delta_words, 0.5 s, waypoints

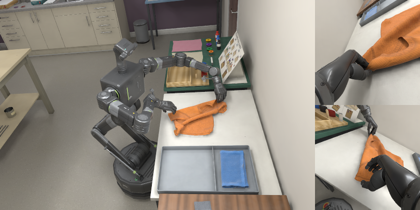R -75 1248 1527, 7 95 31, 100 -9 4, 40, tips 15 19 124, 21 74 125, 4 74 126, -12 75 122, -27 77 109. L 299 1274 1614, -5 99 -12, -29 10 95, 0, tips 15 -39 125, 22 -51 126, 5 -49 126, -13 -47 121, -27 -49 110. Base. Camera 1305, -8 61 79, 99 13 0

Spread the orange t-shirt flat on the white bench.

R right 1 up 41 near 4 tipnear 5 ccw 7 tipright 1 close 1t500500500i500500501m500500500r500500500l500500500 L right 0t504464481i497520490m500512493r500500500l500500500 B500500500
